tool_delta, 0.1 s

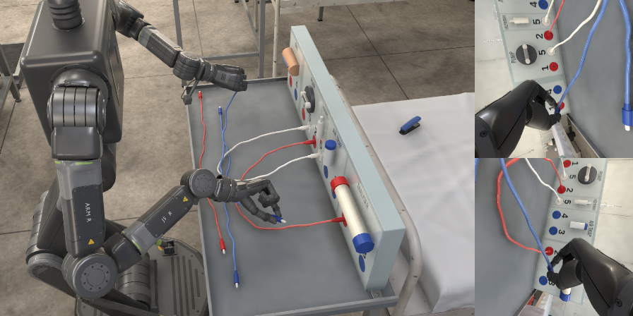R 80 953 791, 67 59 -45, 57 -2 82, 1, tips 14 35 124, 16 57 125, 7 45 63, -10 43 57, -22 41 51. L 0 953 1354, 42 59 69, -86 2 51, 1, tips 14 -35 124, 17 -57 126, 7 -45 63, -10 -42 56, -22 -42 51. Base. Camera 1064, -1 69 72, 100 1 0

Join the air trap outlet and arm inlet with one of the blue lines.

R504543498487501490499t501513496i502486495m500500500r500500500l500500500 L491480516516502512499t502485495i502515494m500500501r499499499l500500500
